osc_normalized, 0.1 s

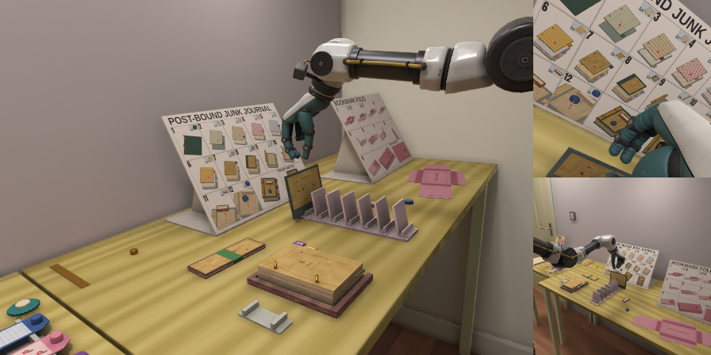R 638 -422 935, -4 7 -100, 89 -45 -6, 15, tips 15 32 125, 24 62 125, 7 62 125, -10 40 66, -21 39 59. Base. Camera 437 377 1092, 33 -91 -25, -94 -32 -5

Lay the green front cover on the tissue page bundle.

[-0.001, -0.030, -0.033, -0.027, -0.022, 0.051, 0.68, 0.000, 0.000, 0.000, 0.000, 0.000, 0.000, 0.000, 0.000, 0.000, 0.000, 0.000, 0.000, 0.000, 0.000, 0.000, 0.000, 0.000, 0.000]
